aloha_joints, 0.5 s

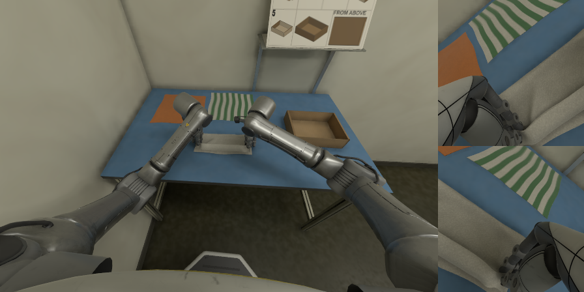R joints 47 28 -51 98 39 -93 62, 639 -89 831, -34 0 -94, 94 0 -34, 0, tips 17 42 133, 26 55 136, 5 52 135, -11 51 131. L joints 35 14 -24 96 20 -104 36, 639 148 831, -34 0 -94, -94 0 34, 0, tips 16 -36 133, 25 -50 134, 8 -49 134, -11 -51 131. Torso joints 721. Base. Head 5 50. Camera 133 6 1415, 64 6 -77, 9 -100 0
[0.603, 0.250, -0.424, 1.679, 0.344, -1.822, 0.633, 0.00, 0.016, -0.036, 0.133, 0.025, -0.050, 0.134, 0.008, -0.049, 0.134, -0.011, -0.051, 0.131, 0.826, 0.494, -0.894, 1.708, 0.689, -1.627, 1.080, 0.00, 0.017, 0.042, 0.133, 0.026, 0.055, 0.136, 0.005, 0.052, 0.135, -0.011, 0.051, 0.131, 0.721, 0.000, 0.000, 0.000, 0.086, 0.871]

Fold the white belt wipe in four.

[0.659, 0.238, -0.400, 1.603, 0.407, -1.894, 0.622, 0.00, 0.020, -0.068, 0.118, 0.019, -0.031, 0.124, 0.005, -0.041, 0.129, -0.011, -0.051, 0.131, 0.878, 0.481, -0.879, 1.633, 0.814, -1.670, 1.049, 0.00, 0.021, 0.075, 0.116, 0.018, 0.030, 0.124, 0.005, 0.041, 0.128, -0.011, 0.052, 0.131, 0.720, 0.000, 0.000, 0.000, 0.087, 0.871]
